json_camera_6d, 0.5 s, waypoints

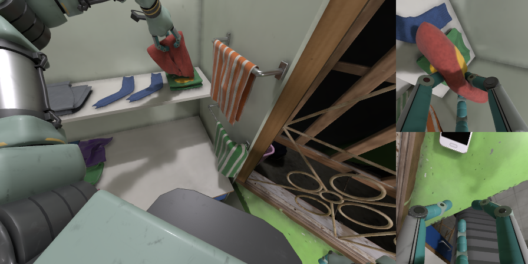R 416 475 448, 0 67 75, -66 56 -50, 44, tips 0 -30 146, 26 15 146, -26 15 147. L -117 -374 558, 15 4 99, -25 -96 8, 21, tips 0 12 148, 19 -12 146, -19 -12 147. Base. Head 22 48. Camera 1538, 0 -67 -74
{"right": {"position": [0.416, 0.475, 0.448], "rotation": [0.747, 0.494, -0.444, -0.665, 0.558, -0.497], "gripper": 0.044, "thumb": [0.000, -0.030, 0.146], "index": [0.026, 0.015, 0.146], "middle": [-0.026, 0.015, 0.147]}, "left": {"position": [-0.117, -0.374, 0.558], "rotation": [-0.955, 0.262, 0.138, -0.253, -0.964, 0.081], "gripper": 0.021, "thumb": [0.000, 0.012, 0.148], "index": [0.019, -0.012, 0.146], "middle": [-0.019, -0.012, 0.147]}, "base": [0.000, 0.000, 0.000], "head": [0.383, 0.837]}

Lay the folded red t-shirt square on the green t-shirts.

{"right": {"position": [0.417, 0.476, 0.447], "rotation": [0.747, 0.494, -0.444, -0.665, 0.557, -0.497], "gripper": 0.044, "thumb": [0.000, -0.030, 0.146], "index": [0.026, 0.015, 0.146], "middle": [-0.026, 0.015, 0.147]}, "left": {"position": [-0.075, -0.440, 0.561], "rotation": [-0.969, 0.248, -0.001, -0.248, -0.968, 0.039], "gripper": 0.019, "thumb": [0.000, 0.010, 0.147], "index": [0.018, -0.010, 0.146], "middle": [-0.019, -0.011, 0.147]}, "base": [0.000, 0.000, 0.000], "head": [0.381, 0.838]}
